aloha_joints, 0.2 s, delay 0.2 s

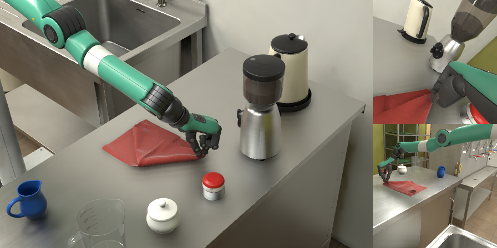R joints -3 66 13 35 -60 -60, 873 168 939, -6 5 -100, 61 79 0, 0, tips 20 44 154, 26 64 155, 9 55 80. Camera 1729 -768 2027, -55 56 -61, 73 68 -4
[-0.061, 1.148, 0.230, 0.605, -1.048, -1.047, 0.00, 0.020, 0.044, 0.154, 0.026, 0.064, 0.155, 0.009, 0.055, 0.080]

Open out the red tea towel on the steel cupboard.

[-0.061, 1.161, 0.203, 0.610, -1.037, -1.056, 0.25, 0.022, 0.024, 0.153, 0.022, 0.093, 0.154, 0.009, 0.055, 0.093]
